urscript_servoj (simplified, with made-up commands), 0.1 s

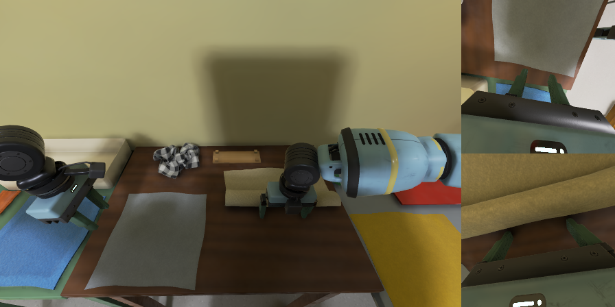R joints 115 35 -111 109 84 -71 75, 449 -151 836, -1 -1 -100, 0 -100 1, 109. L joints 116 73 -97 124 92 -79 -41, 398 315 923, -1 -14 -99, -100 1 0, 42. Torso joints 426. Base. Head 0 45. Camera 185 0 1337, 71 0 -70, 0 -100 0
right: servoj([2.0098, 0.6093, -1.9392, 1.9009, 1.4597, -1.2347, 1.3117])
right: rq_move(1)
left: servoj([2.0253, 1.2766, -1.6991, 2.1622, 1.6102, -1.3784, -0.7098])
left: rq_move(157)
set_torso([0.426])
set_base([0.000, 0.000, 0.0000])
set_head([-0.0002, 0.7787])

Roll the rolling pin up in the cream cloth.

right: servoj([2.0250, 0.5905, -1.9356, 1.8428, 1.4953, -1.2348, 1.2648])
